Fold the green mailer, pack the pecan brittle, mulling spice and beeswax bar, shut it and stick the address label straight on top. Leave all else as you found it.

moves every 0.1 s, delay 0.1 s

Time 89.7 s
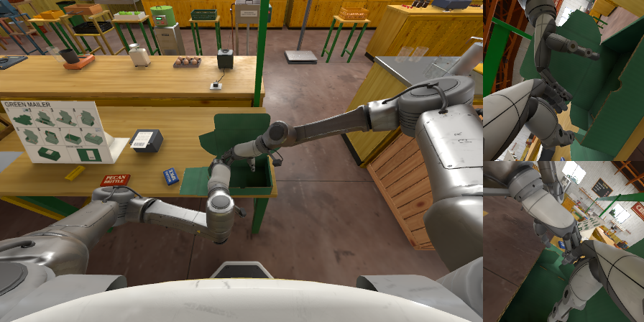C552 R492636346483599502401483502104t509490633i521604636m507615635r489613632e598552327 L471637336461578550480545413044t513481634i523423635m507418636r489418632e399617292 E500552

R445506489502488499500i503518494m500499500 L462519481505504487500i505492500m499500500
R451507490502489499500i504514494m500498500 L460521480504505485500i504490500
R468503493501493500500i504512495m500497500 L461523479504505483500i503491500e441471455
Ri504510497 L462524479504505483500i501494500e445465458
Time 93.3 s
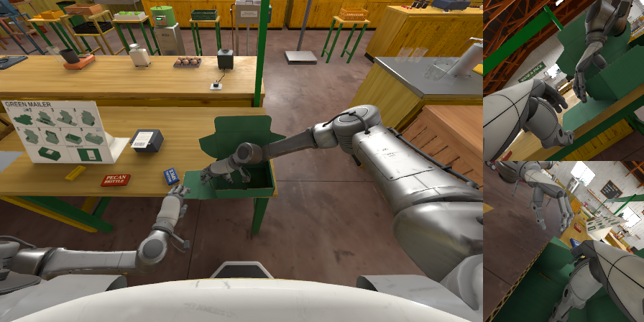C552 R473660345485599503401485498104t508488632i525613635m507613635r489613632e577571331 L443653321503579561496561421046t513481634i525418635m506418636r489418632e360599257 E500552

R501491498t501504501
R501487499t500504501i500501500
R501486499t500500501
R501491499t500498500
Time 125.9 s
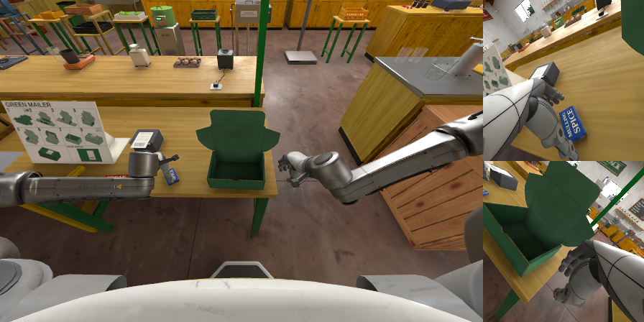C552 R544634339497600508471491595034t514526634i525576635m506576635r489576631e628538306 L419647352508599506553501415102t509508634i525390636m507390635r489389632e357568282 E500552

L494526511
L495528510
L497521505
L499517501
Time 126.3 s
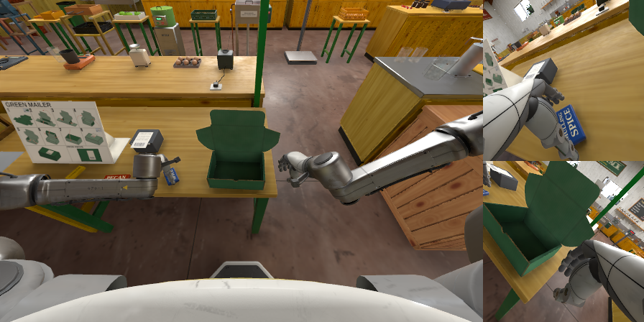C552 R544634339497600508471491595034t514526634i525576635m506576635r489576631e628538306 L417655356508599506553501415102t509508634i525390636m507390635r489389632e359572283 E500552

L500514499
L501508498
hold
hold
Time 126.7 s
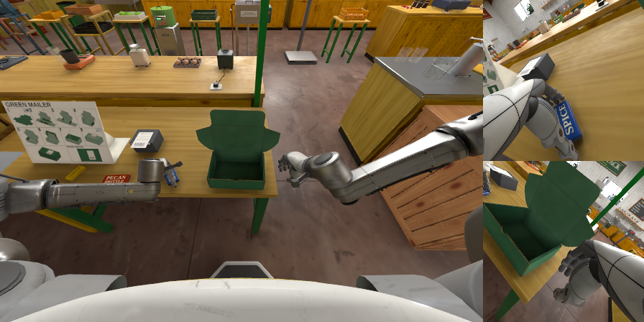C552 R544634339497600508471491595034t514526634i525576635m506576635r489576631e628538306 L417661356508599506553501415102t509508634i525390636m507390635r489389632e360577283 E500552

Lt500498500m500502500r500501500
Lt501495500i500504500m500505500r500504500
Lm500505500
Lt501496500i500504500m500505500r500504500
L500499500t501496500i500504500m500505500r500504500
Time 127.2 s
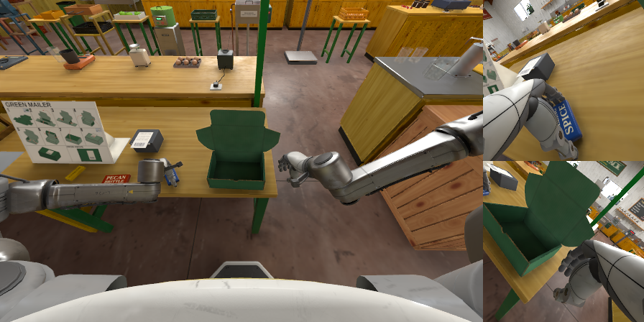C552 R544634339497600508471491595034t514526634i525576635m506576635r489576631e628538306 L417661356508599506553501415093t510503634i525394636m507395635r489393632e360577283 E500552

Lt501496500m500505500r500504500
Lt501496500i500503500m500505500r500504500
Lt500501500i500503500m500501500r500504500
Lt500501500r500504500
Li500503500r500504500
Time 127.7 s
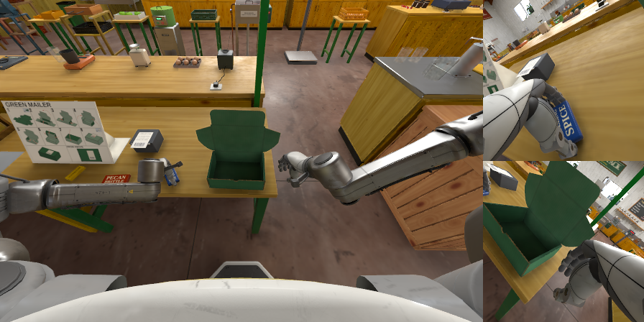C552 R544634339497600508471491595034t514526634i525576635m506576635r489576631e628538306 L417661356508599506553501415086t510501634i525399636m507399635r489399631e360577283 E500552

Li500503500r499500500
Li500503500m500499500r500499500
Lt500494501i501500500m500501500r500501500
Lt500488501i500503500m500503500r500501500
Lt501483501i499506501m500505500r500502500
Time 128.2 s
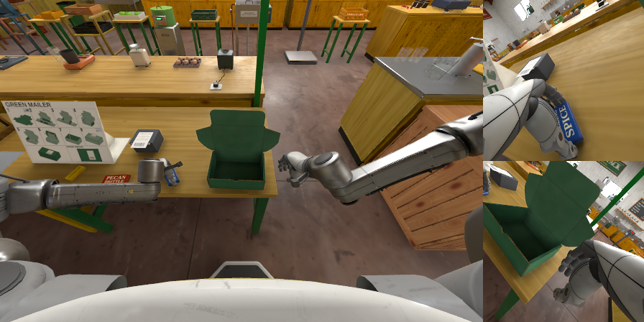C552 R544634339497600508471491595034t514526634i525576635m506576635r489576631e628538306 L417661356508599506553501415086t510501634i525401636m507399635r489400631e360577283 E500552

Lt500485501i499508501
Lt500485501i499509501m500505500r500503500
Lt500485500
Lt500485500
Lt500485500
Lt500485501
L501497499t500485501i500508500
L502488499t500485501
L505478499500501500500t500485501r500503500e498486505
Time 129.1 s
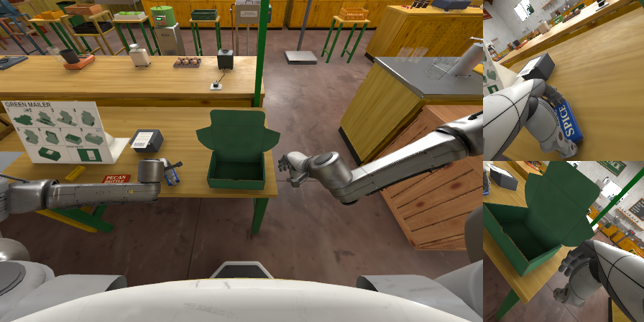C552 R544634339497600508471491595034t514526634i525576635m506576635r489576631e628538306 L417661356508599506553501415083t510499634i525401636m507400635r489400631e360576283 E500552

L517471498500504500500t500485501
L531469497500507500500t500485501
L544475496500509500500t500484501
R501499499 L550481495500511500500t500484501e517505524
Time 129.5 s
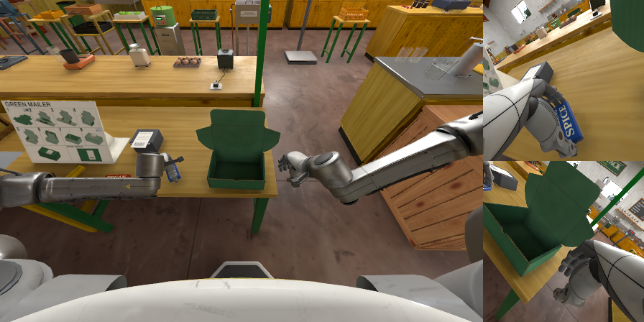C552 R544634339497600508471491595034t514526634i525576635m506576635r489576631e628538306 L426649356509599506547501412083t510500634i525401636m507400635r489400631e361572288 E500552

L551481491500513500500t500484501e518502525
L549476489500514500500t499485501
L547474489499514500500t499485500
L547473492499514500500t499485500
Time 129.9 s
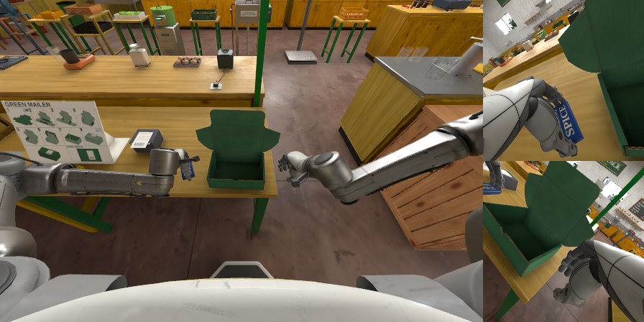C552 R544634339497600508471491595034t514526634i525576635m506576635r489576631e628538306 L446641352509599505531502405083t510499634i525401636m507400635r489400631e368573297 E500552

L549477498500515500500t499485500e524498528
L551483505500515500500t499485501e529498531
L552491511500515500500t499485501e533498532
L550496514500514499500t499485501e533501528
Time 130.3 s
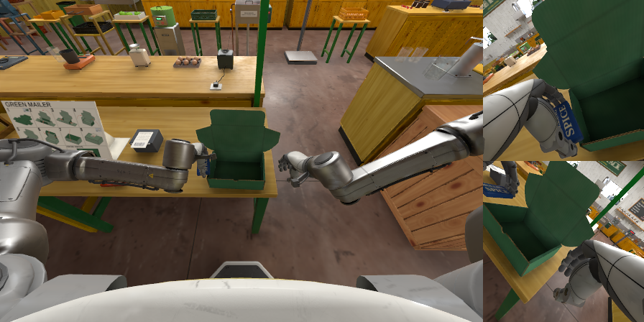C552 R544633339497600508471491595034t514526634i525576635m506576635r489576631e628538306 L467633353510600502510501401083t510500634i525401636m507400635r489400631e380572310 E500552

L539507512500511499500t499484501e528506520
L527514508500508499500t499485501e520511511
L513512503t499485500
Lt499485500
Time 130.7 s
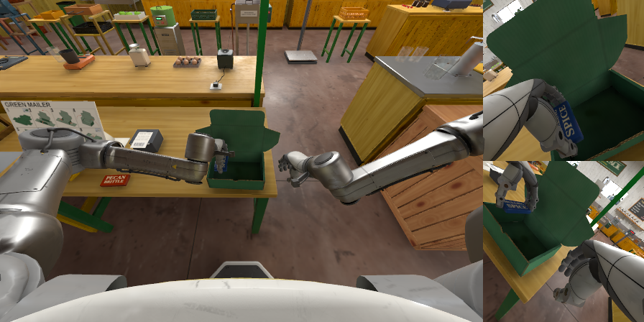C552 R544634339497600508471491595034t514526634i525576635m506576635r489576631e627538305 L482636357510599500495500400083t510499634i525401636m507400635r489400631e388575315 E500552

Lt499485500
Lt499485501
Lt499485501
Lt499485501
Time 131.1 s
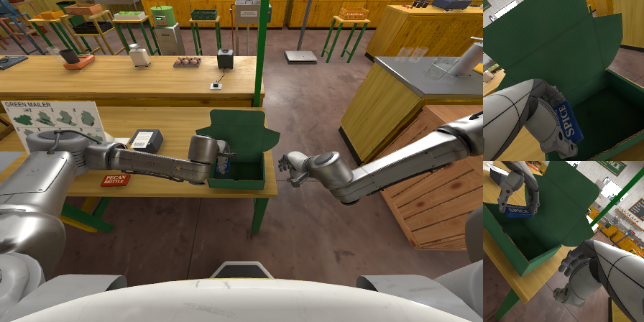C552 R544634339497600508471491595034t514526634i525576635m506576635r489576631e628538305 L482637357511599500495501400083t510500634i525401636m507401635r489400631e388576315 E500552

Lt499485501
L498499499t499485500
Lt499485500r501503500
Lt499485500
Lt499485501
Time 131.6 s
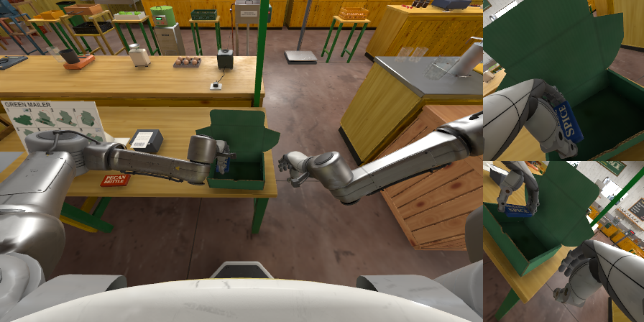C552 R544634339497600508471491595034t514526634i525576635m506576635r489576631e628538305 L482637357511599500495501400083t510500634i525401636m507400635r489400631e388576315 E500552

Lt499485501
L499510500t499485501
L499530501t499485501
L498544501t499485501e506526493
L499545501t499485500e506525493
